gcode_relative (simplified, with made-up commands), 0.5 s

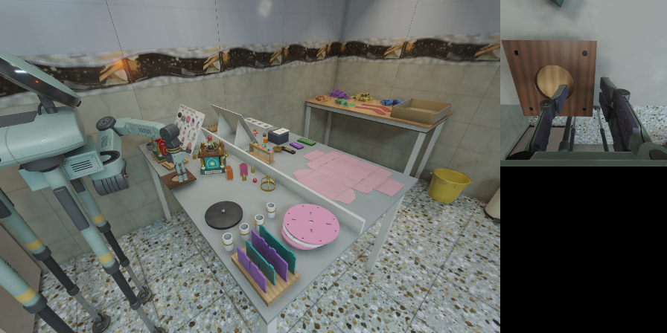R 517 41 69, 0 0 -100, 0 -100 0, 52. Base. Camera 265 -942 663, 51 70 -51, 79 -61 -4

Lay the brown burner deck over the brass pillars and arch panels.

G91 G1 X-1.0 Y-0.5 Z-10.5 A-0.2 B-0.1 C0.0 S52.0
